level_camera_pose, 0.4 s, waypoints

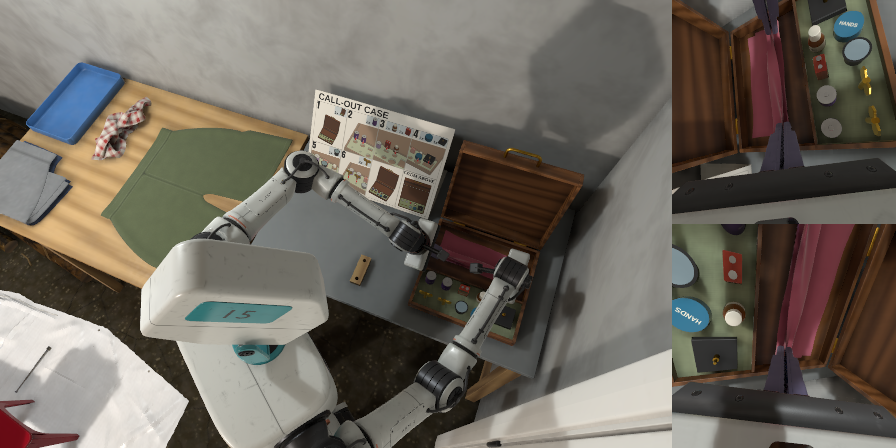R 393 1254 440, 30 92 26, 37 -36 86, 2. L 201 1252 524, 45 88 17, -37 36 -86, 2. Base. Camera 2114, -7 89 45, 100 8 0
R598814360530592526537464586002 L550813381545588517463536414002 B500500500

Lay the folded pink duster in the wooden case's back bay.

R597816357530592524538466586000 L549815379545588516463535414000
